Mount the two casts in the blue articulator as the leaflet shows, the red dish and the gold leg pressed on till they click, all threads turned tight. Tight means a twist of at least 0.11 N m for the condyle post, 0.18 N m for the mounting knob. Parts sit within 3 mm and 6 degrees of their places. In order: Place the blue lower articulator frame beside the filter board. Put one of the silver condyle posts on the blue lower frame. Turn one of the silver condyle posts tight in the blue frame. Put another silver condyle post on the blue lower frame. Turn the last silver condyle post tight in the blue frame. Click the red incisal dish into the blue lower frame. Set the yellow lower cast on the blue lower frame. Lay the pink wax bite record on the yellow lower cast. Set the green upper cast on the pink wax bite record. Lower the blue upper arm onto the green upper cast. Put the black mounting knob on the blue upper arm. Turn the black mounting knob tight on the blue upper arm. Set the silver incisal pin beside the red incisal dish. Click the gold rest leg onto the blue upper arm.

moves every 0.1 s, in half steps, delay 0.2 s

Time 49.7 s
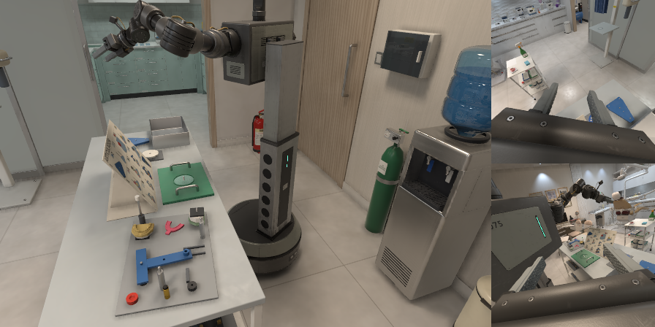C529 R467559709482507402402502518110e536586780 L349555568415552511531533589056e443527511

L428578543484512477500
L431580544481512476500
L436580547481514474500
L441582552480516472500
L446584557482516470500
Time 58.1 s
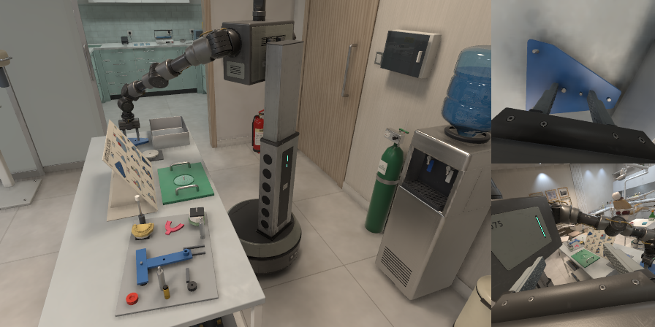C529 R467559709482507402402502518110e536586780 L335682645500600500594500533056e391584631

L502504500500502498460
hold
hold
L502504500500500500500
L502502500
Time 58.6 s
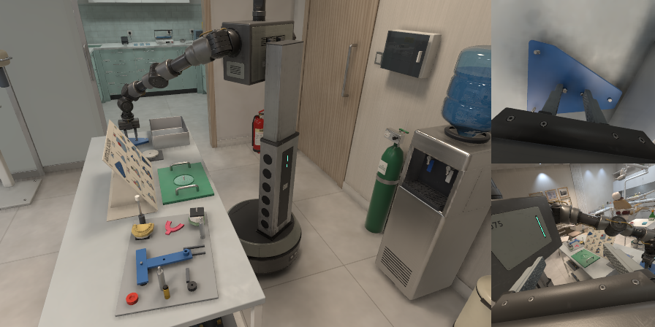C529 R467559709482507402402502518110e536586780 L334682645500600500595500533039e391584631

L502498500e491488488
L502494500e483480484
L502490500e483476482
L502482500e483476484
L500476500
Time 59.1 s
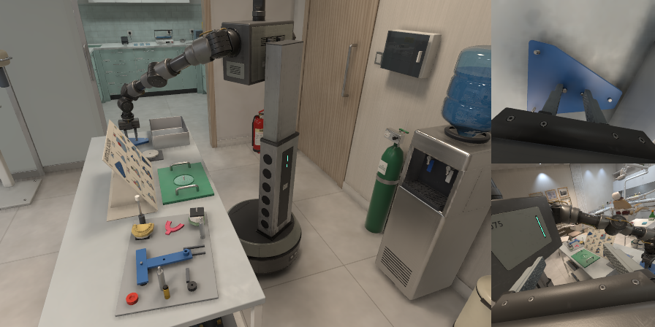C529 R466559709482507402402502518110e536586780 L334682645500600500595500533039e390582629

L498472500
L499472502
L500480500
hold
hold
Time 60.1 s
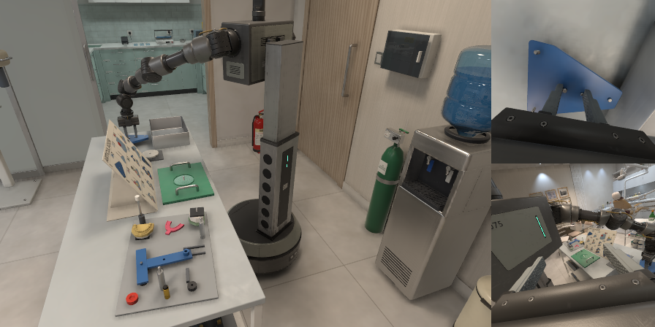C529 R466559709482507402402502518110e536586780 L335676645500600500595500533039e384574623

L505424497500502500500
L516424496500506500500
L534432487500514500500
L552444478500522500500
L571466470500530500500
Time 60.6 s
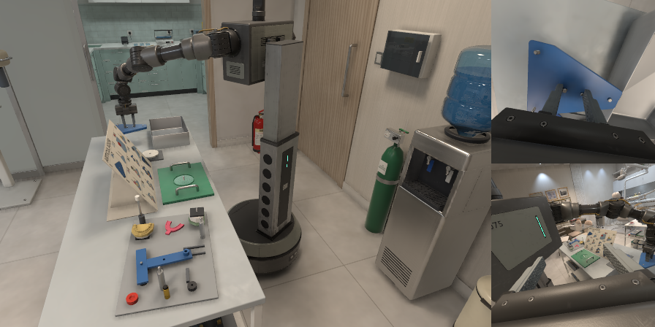C529 R466559709482507402402502518110e536586780 L336659644500600500595500531039e378559611

L582482465500536500500
L586492464502538500500
L586494464501538498500
L588496463500538498500
L588496463498538500500
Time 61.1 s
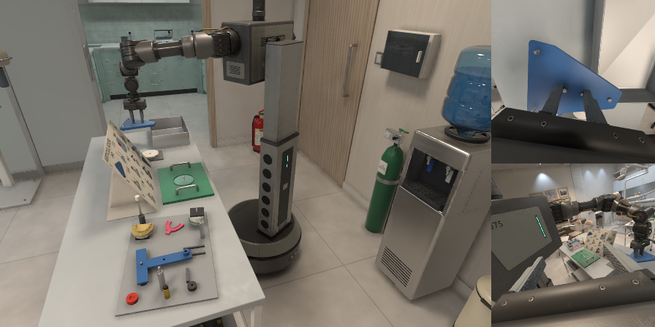C529 R466559709482507402402502518110e536586780 L351651638499600500600501508039e377551589

L588496463500538500500
L588496463500538498500
L585498462500538498500
L586498464500538500500e512500464
L588496463500538500500e511496468
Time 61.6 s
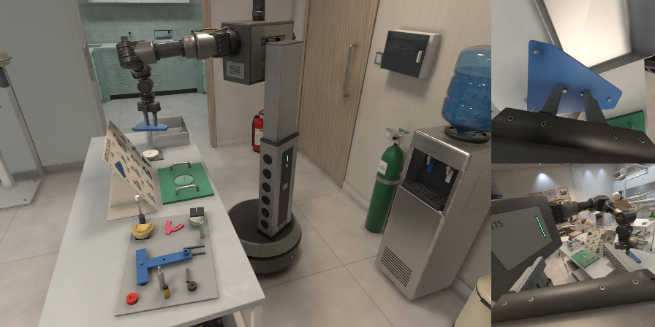C529 R466559709482507402402502518110e536586780 L375651627499600500595501470039e380551575

L586494464500538500500
L585496462500538498500
L586498464500536498500
L586498464500536500500
L582504465500536500500
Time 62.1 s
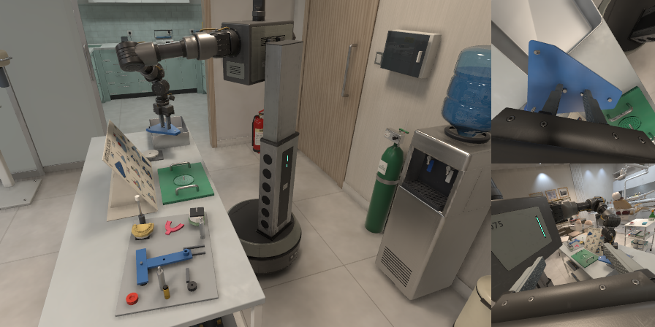C529 R466559709482507402402502518110e536586780 L396651618499600500580501440039e383551567

L571518470500532500500
L556534477500524498500
L537546484500516498500
L518550491500508500500e504530509
L507552496e502526510
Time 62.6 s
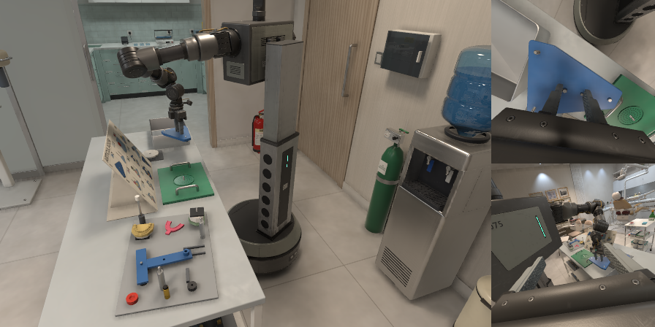C529 R467559709482507402402502518110e536586780 L415655609500600500559500419039e384557564

L502550500
L502548500
L502542500
L502526500
L500506500
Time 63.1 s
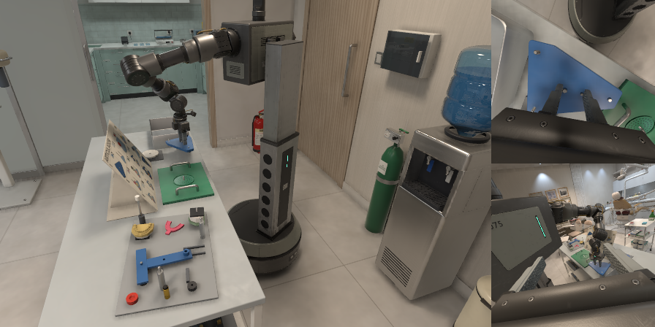C529 R466559709482507402402502518110e536586780 L418670608500600500556500417039e385565566

hold
hold
hold
hold
L500508500
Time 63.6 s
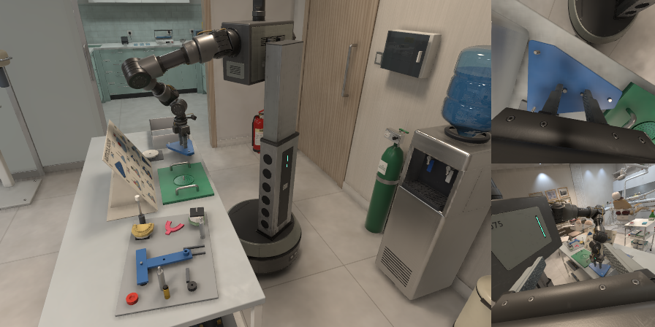C529 R466559709482507402402502518110e536586780 L418674608500600500556500417039e386568567

L500520500
L502526500
L502524501
L502520500
L500514500
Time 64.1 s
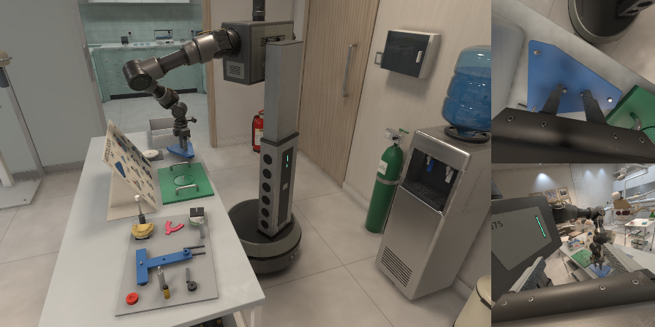C529 R466559709482507402402502518110e536586780 L418678608500600500556500417039e386570567

L500508500
L500506502
hold
hold
hold
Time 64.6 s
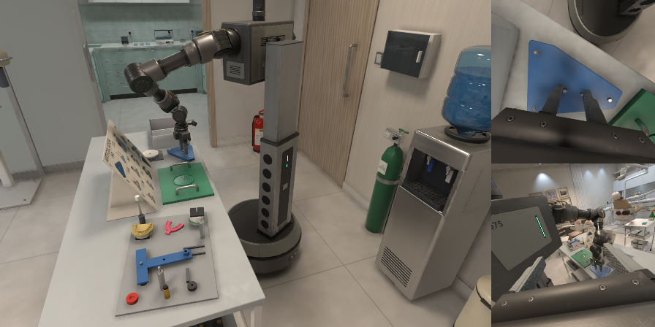C529 R466559709482507402402502518110e536586780 L418682608500600500556500417039e387573568

L500502500500500500511
hold
hold
L503502497
L503498497
L503480497
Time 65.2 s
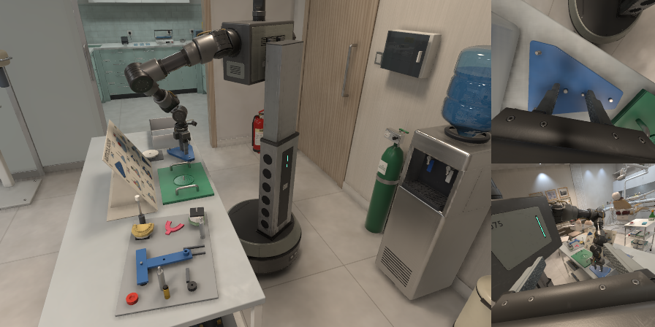C529 R467559709482507402402502518110e536586780 L418682609500600500556500417050e387573569

L501456498
L498432500
L498418499
L486410487500494500500e498438468
L470410472500486500500e510430450
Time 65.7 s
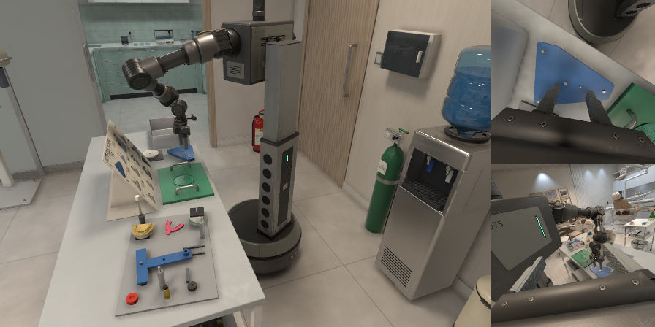C529 R467559709482507402402502518110e536586780 L418672608500600500556500417050e386568566

L454422456498476500500
L442432442498470499500
L434442434500466498500
L431446433500464500500
L431446433498464500500
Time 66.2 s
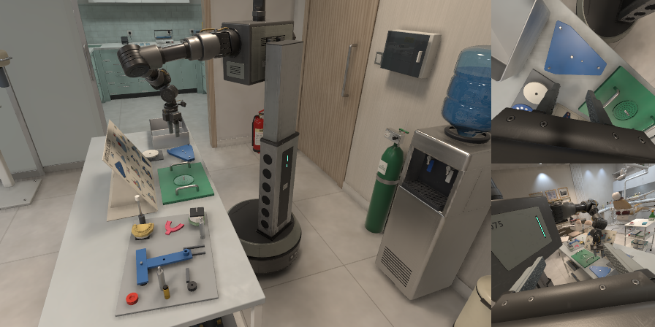C529 R467559709482507402402502518110e536586780 L408652599500600500570500428050e391553551

L432444435498464500500
L440452443500468500500
L451462453500474500500
L470478472
L487492491
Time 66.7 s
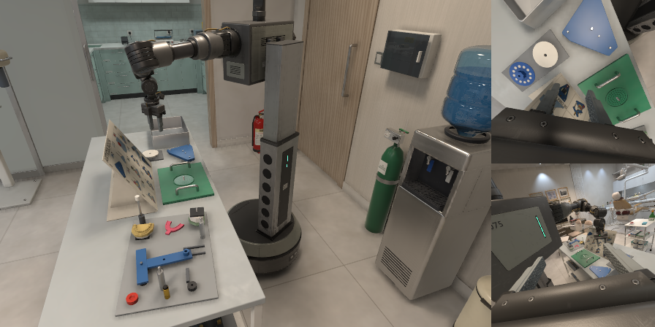C529 R467559709482507402402502518110e536586780 L391639583500600501588500453050e407546531

hold
hold
L500500500500498500500
hold
hold
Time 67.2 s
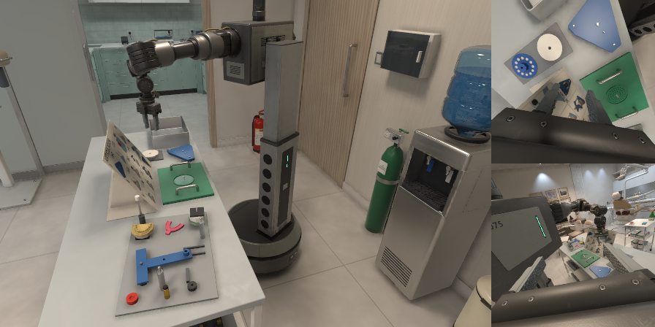C529 R467559709482507402402502518110e536586780 L388637581500600500590500456050e409545529

B500500497
B500500487
B500500473
R503500503 L501498504 B500500458
L502498506 B500500446
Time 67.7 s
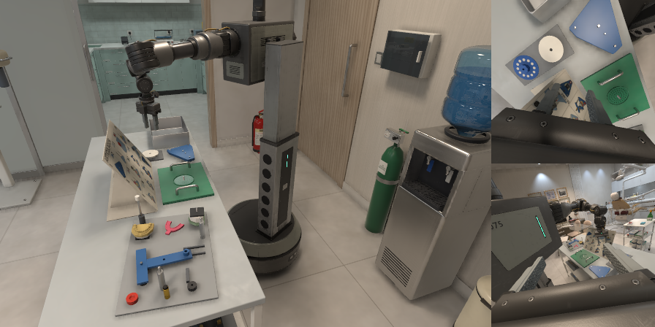C529 R468559710480507402402502520110e538586780 L387637583500600500589500454050e408545530

B500500436
B500500430
R503500501 L501498502 B500500425
L500498500500502500500 B500500425
B500500425
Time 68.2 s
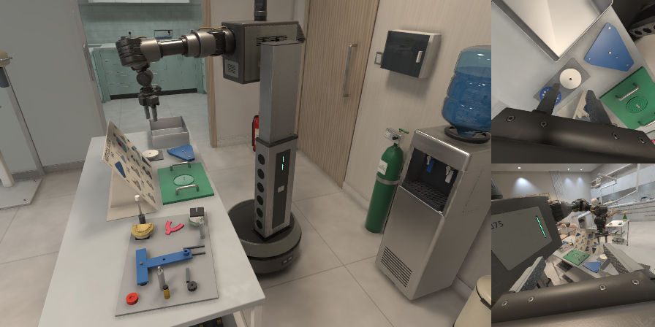C529 R486559721459507409409502541110e566586775 L379637616500600500577500436050e388545557

L500500500 B500500430
B500500436
B500500447
R499500499 L500500497 B500500460
B500500473
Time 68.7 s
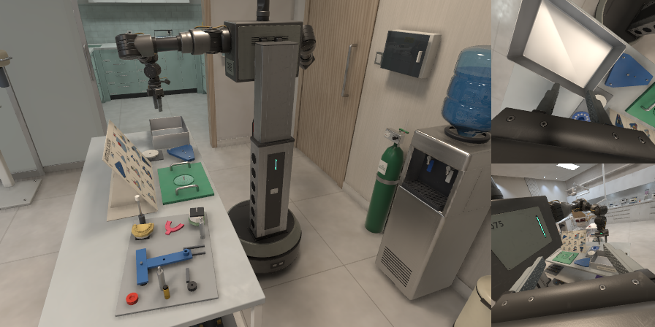C529 R509559729437507422422502563110e601586760 L378637655500600500557500418050e372545596

L499500496 B500500487
R496498499 L498500496500498500500 B495500497
R496500499 L498500496 B484500501
B470500501
B457500501
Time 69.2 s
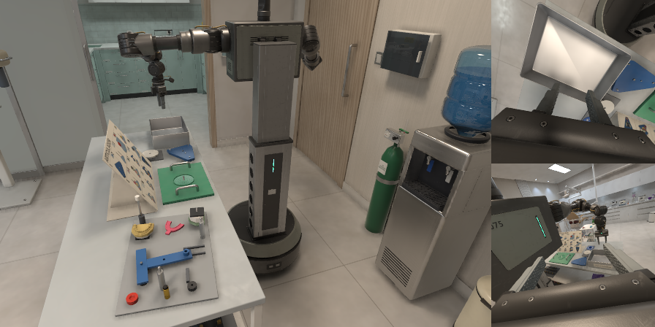C529 R515559730432507427427502568110e612586752 L380637663500600500552499415050e369545609

R507494484 L505496489 B447500502
B441500501
B436500501
B436500501
B439500501
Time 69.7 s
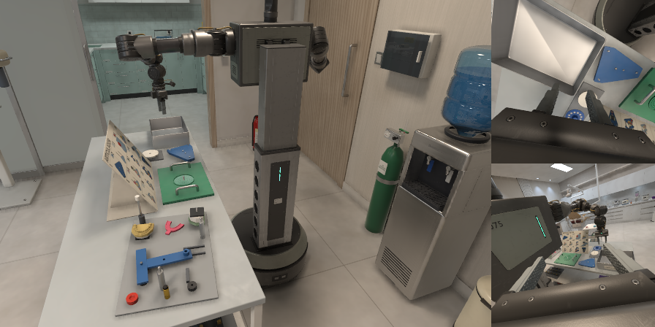C529 R522559704432507427427502568110e617586730 L387637637500600500553500415050e376545586

B447500500
B456500500
B467500500
B482500500
B494500502
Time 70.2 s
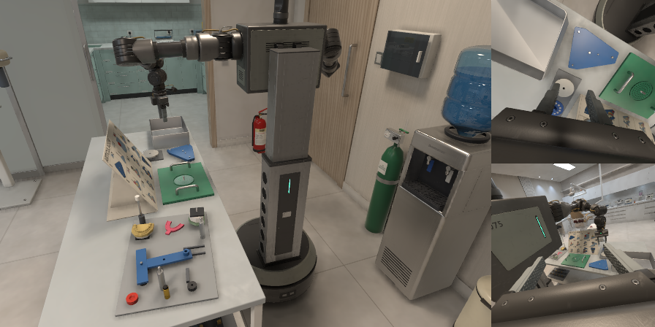C529 R529559678432507427427502568110e626586702 L395637611500600500553500415050e384545557

B500500507
B501500516
B500500526
L500498492 B500500536
B500500545
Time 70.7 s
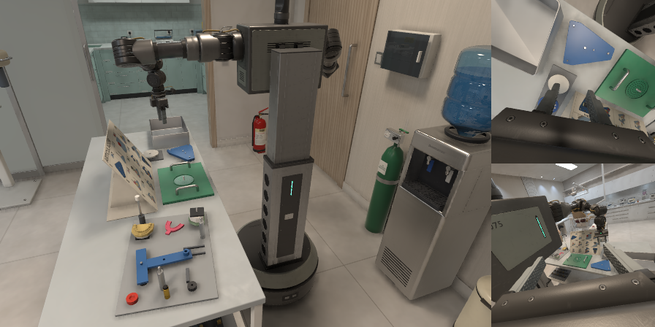C529 R527559675435507424424503565110e624586699 L395637604500600500555499417050e386545550

R497500497 B500500552
L498502501 B500500560
B500500566
B500500572
R500498496 B500500576
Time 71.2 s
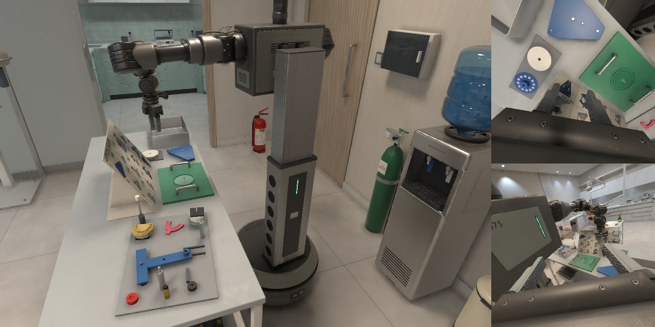C529 R513559670448507415415502552110e603586711 L393637579500600500568500427050e394545523

B500500580
B500500582
B500500585
L502498499 B500500585
B500500582
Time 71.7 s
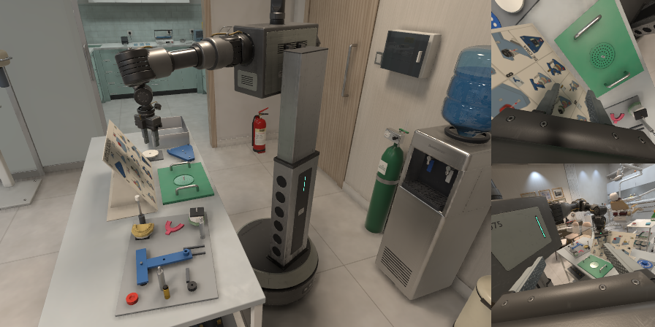C529 R489559658473507404404502527110e565586723 L400637537500600500586500449050e416545484

B500500582
B500500578
B500500573
L500500502 B500500569
B500500563
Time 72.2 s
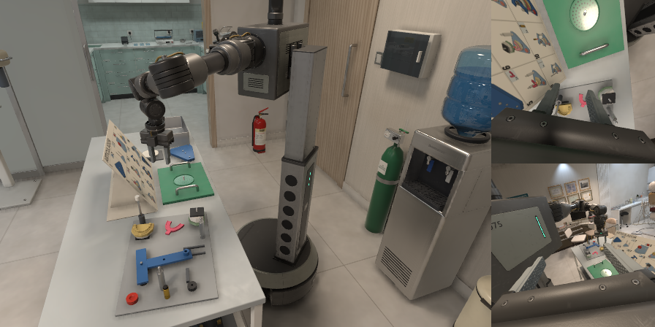C529 R469559638504507400400502497110e521586723 L420637496500600500597500477050e452545450

L500500502 B500500555
R502500502 B500500547
B500500539
L500498502 B500500530
B500500520
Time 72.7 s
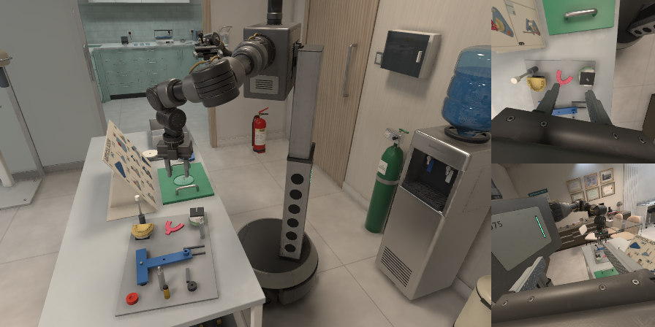C529 R458559620525507404403502475110e491586714 L442637471500600500600500499050e483545433

B500500512
R501500502 L497500503
hold
hold
hold
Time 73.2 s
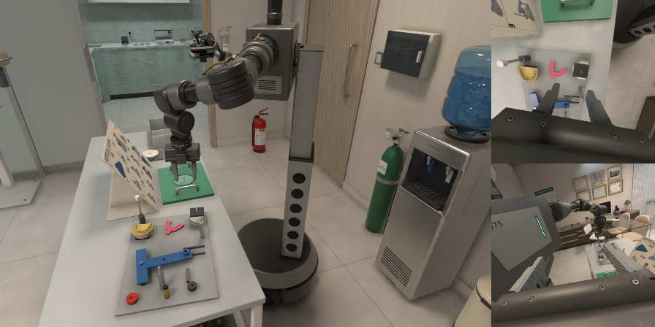C529 R456559615532507406405502468110e482586711 L450637465500600500600500505050e493545429

hold
E499502
E493519
E482546
E473572
E470580
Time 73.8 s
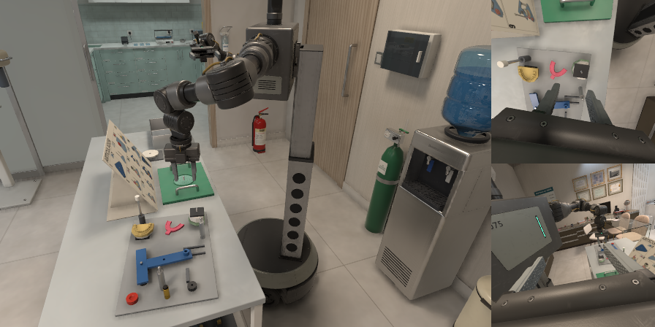C529 R456559615532507405405502468110e482586711 L449637465500600500600500505050e492545429

E476563
hold
hold
hold
hold
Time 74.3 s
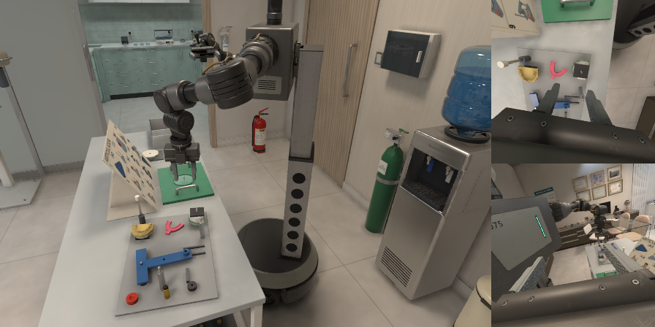C529 R456559615532507405405502468110e482586711 L449637465500600500600500505050e492545429

hold
hold
R499500506500502500500 L502502498500498500485
R496500532500510500500 L510510487500492500500
R493500564500520500500 L521522472500486500500
R492498588500528500500 L533530458500478500500
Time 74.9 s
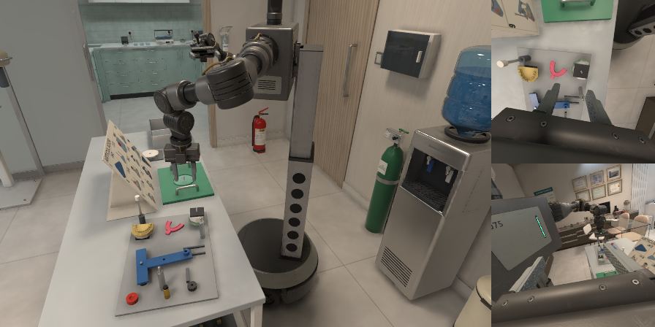C529 R456559616531507405405502469110e483586711 L450637465500600500600500506042e492545429

R493498596500530500500 L542534448500472500500
R491500596500530500500 L545540441500468502500
R487500595500530500500 L546548437500466500500
R487500593500530500500 L536554446500468500500
R487500595500532500500 L527554461500472500500
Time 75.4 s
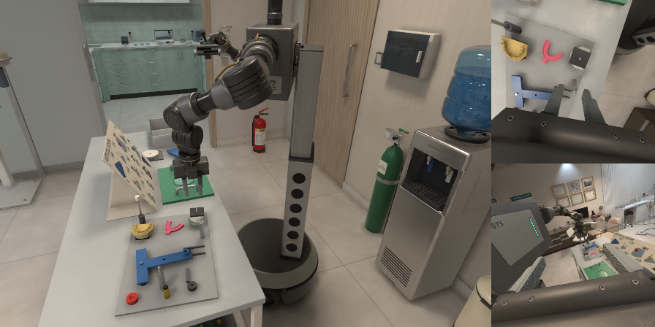C529 R453559638506507400400502494110e502584725 L459646452500600500596500529035e503545428

R487500593500530500500 L517550478498480500500e496508502
R490500583500526500500 L507540493498488502500
R494500552500516500500 L500524500500494502500
hold
hold
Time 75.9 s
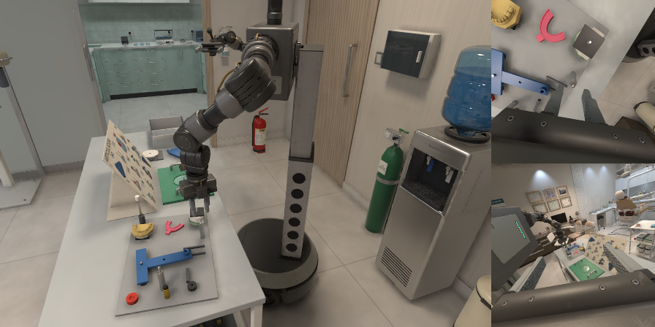C529 R451559661481508402402502519110e524579735 L464659445500600500589500546035e504546428

R498500498
hold
L500508500
L500524500
L500540500e457502503
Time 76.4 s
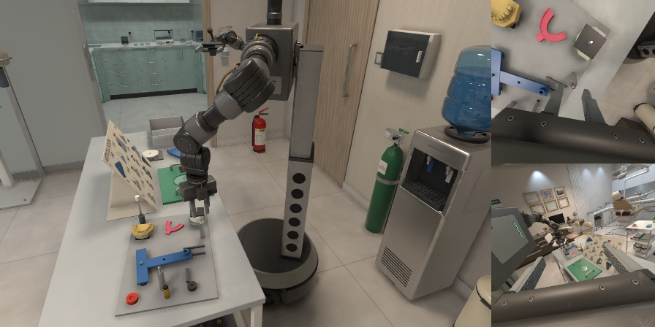C529 R450559662480508402402502520110e526579736 L464659445500600500588500547035e504546428

L498552500e445506508
L500552500e449510508
L500540500
L502524500
R502500500 L502508500
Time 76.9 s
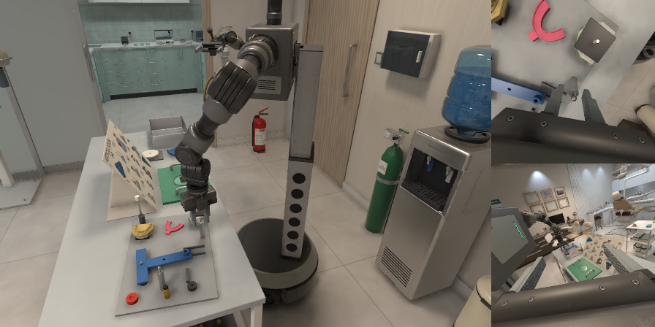C529 R450559662480508402402502520110e526579736 L463670445500600500588500547035e494547429

L500502500
L500500500
hold
L500500500500500500465
hold
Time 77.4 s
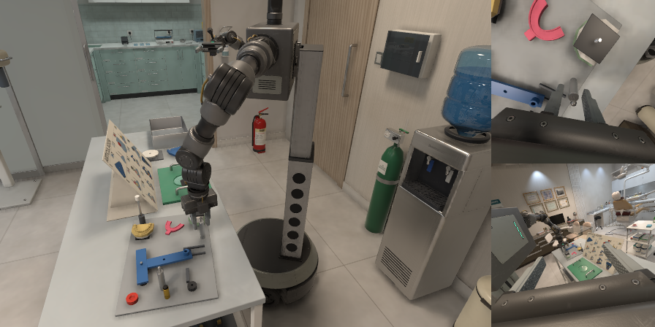C529 R450559662480508402402502520110e526579736 L463672445500600500588500547035e491548430

hold
hold
hold
hold
L500496500
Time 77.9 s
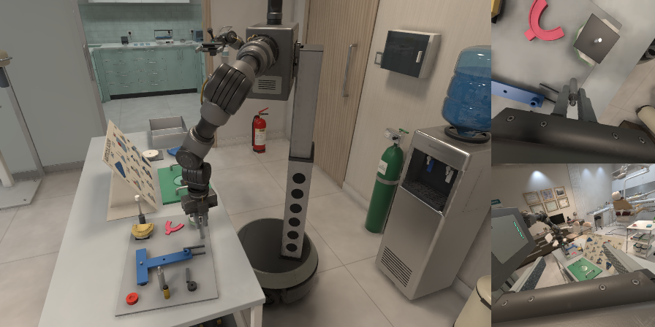C529 R450559662480508402402502520110e526579736 L463672445500600500588500547017e491548430

L500478500
L500456502
L497436510500492500500
L491424523500484500500
L483422546500480500500
L472426569500476498500
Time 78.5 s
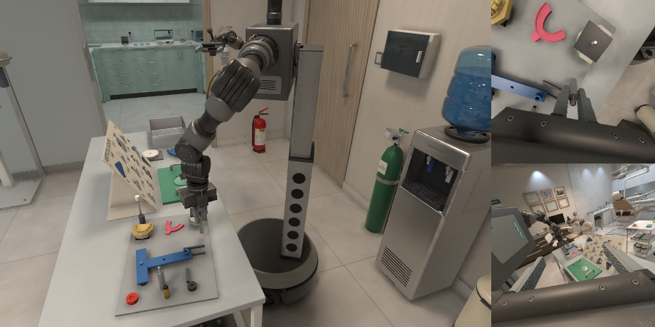C529 R450559661480508402402502520110e526579736 L463665446500600500588500548016e497545428

L466438585500474498500
L461448592500474498500
L461458596500472500500
L460464600500472500500
L462470600500470500500
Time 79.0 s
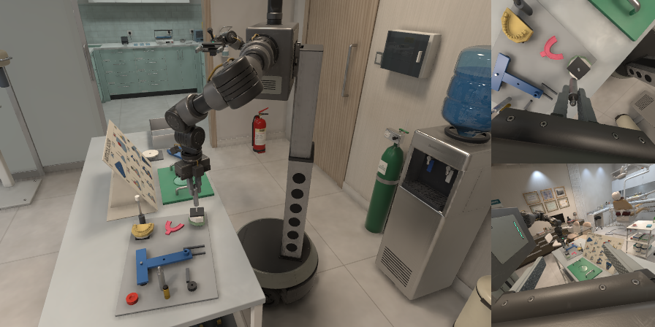C529 R450559662480508402402502520110e526579736 L457647463500600500576500565016e495544429

L460472602500470500500
L458476606500468498500
L457480608500466498500e376504564
L459484608500464500500e377490574
L460486606500464500500e379472589
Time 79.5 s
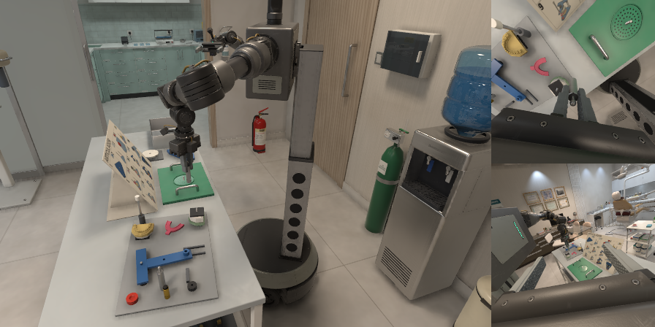C529 R450559662480508402402502520110e526579736 L446639489500600500556500583016e470549438

Re498502500 L460488606500462500500e388462598
Re498500500 L458488604500462500500e400468601
L460490604502462500500e415482605
L460494604502462500500
L460498604502460500500
